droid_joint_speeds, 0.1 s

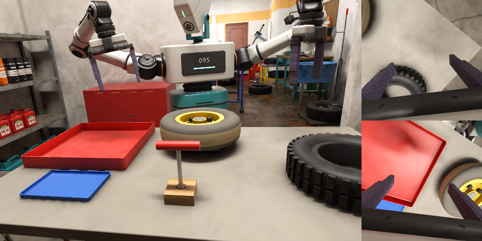R joints 48 117 -11 126 134 -100 35, 243 -365 1089, 11 14 -99, 9 98 15, 128. L joints 121 44 -97 88 -68 105 -114, 470 250 1078, 0 0 -100, -34 94 0, 128. Torso joints 305. Base. Camera 1153 -347 1197, -93 21 -29, 24 97 -6

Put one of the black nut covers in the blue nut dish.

[0.63, -0.26, -0.45, 0.02, -0.03, -0.04, 0.19, 0.00, -0.01, 0.01, 0.00, 0.02, -0.01, -0.01, 0.00, 0.00, 0.006, 0.000, 0.000, 0.00]
